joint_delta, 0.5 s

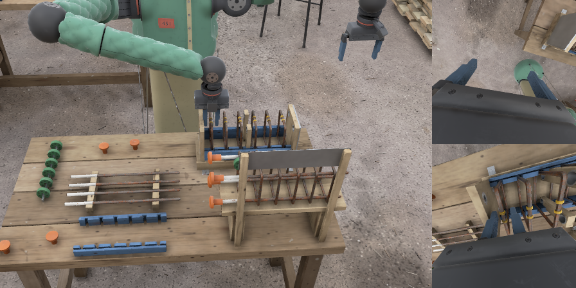R joints 111 20 -109 110 -75 73 -93, 656 84 163, 0 -1 -100, 5 100 -1, 27. L joints 12 105 0 114 109 -95 23, 555 606 329, 0 0 -100, 0 -100 0, 110. Torso joints 610. Base. Camera 1837 -66 1154, -73 10 -68, 13 99 2

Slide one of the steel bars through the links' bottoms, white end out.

R518520518501522525483500 L500500500501500500501500 B500500500
